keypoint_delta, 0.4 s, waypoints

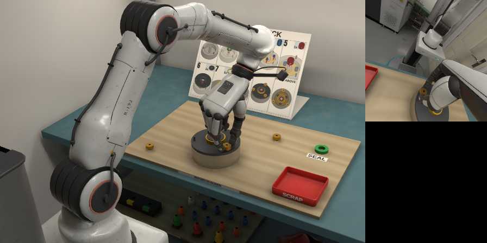R 86 686 1093, 0 100 1, -80 1 -60, 7, tips 22 46 176, 22 87 177, 9 62 92, -14 58 82, -31 58 74. Base. Camera 776, -3 49 87, 100 6 0

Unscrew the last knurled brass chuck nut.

R498501501486500499515499494t499507498i501493498m500502498r500502498l500501498 B500500500
